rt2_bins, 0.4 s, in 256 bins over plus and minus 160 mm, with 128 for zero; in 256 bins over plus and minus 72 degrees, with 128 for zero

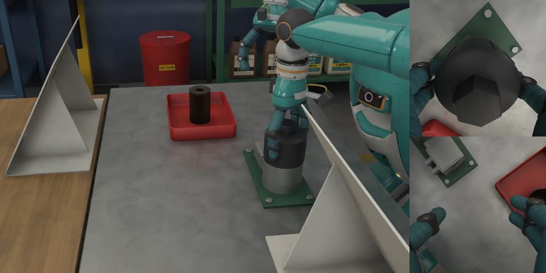R 421 -67 182, 24 25 -94, 73 -68 0, 78, tips 0 -48 145, 12 47 147, -12 47 147. L 469 168 106, 0 1 -100, 81 58 1, 75, tips 0 46 145, 12 -45 147, -12 -46 147. Base. Camera 854 884 556, -25 -84 -48, -96 29 0

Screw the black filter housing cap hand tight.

0 128 128 128 128 128 128 95 128 128 128 128 128 128 128 128 128 128 128 128 128 129 53 134 128 128 128 128 128 128 128 128 128 128 128 128
